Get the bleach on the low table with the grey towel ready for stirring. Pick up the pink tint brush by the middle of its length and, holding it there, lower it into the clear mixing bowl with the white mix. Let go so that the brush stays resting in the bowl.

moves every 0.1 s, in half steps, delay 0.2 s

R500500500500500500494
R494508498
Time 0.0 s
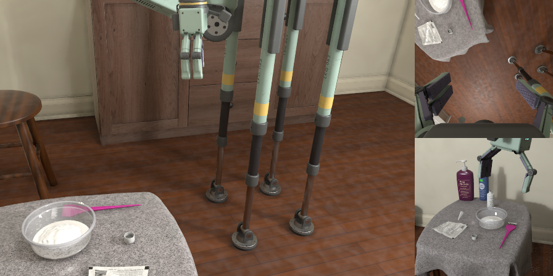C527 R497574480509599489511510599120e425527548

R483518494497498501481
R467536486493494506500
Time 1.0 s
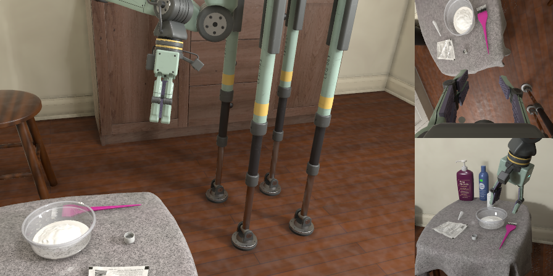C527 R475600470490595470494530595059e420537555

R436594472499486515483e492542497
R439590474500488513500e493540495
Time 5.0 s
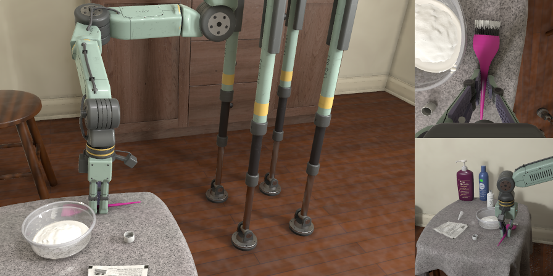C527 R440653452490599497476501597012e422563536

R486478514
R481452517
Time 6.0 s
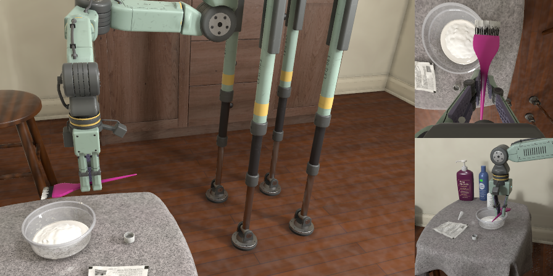C527 R440630442501600501472500596012e424554532

R512498455500498494500
R504500478
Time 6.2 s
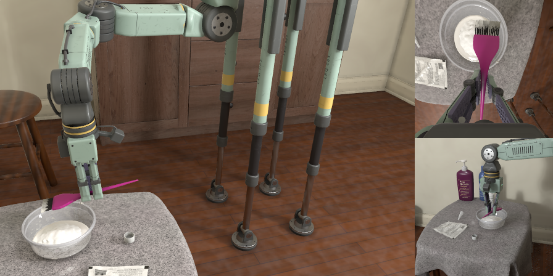C527 R443630433507600502471500596012e428557522

R503500492
hold
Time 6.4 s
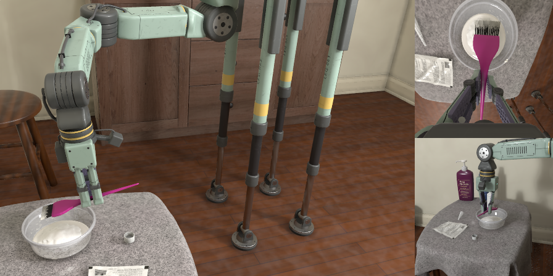C527 R444630429509600503470500596012e431558517

hold
hold
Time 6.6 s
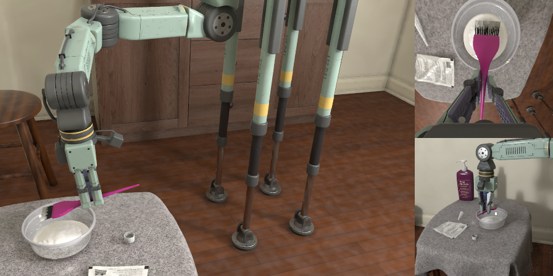C527 R444630428509600502470500596012e431558517

hold
hold
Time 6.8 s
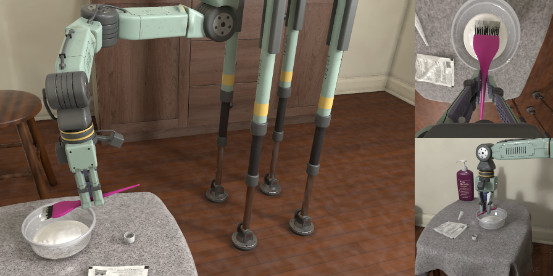C527 R444630428509600502470501596012e431558517

hold
hold
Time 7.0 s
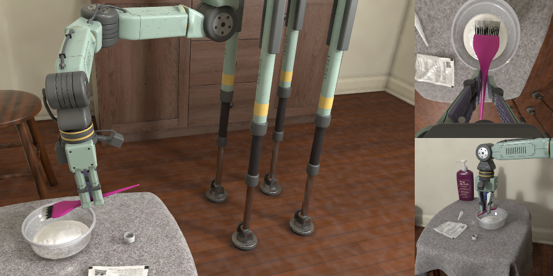C527 R444630428509600502470501596012e431558517

hold
hold
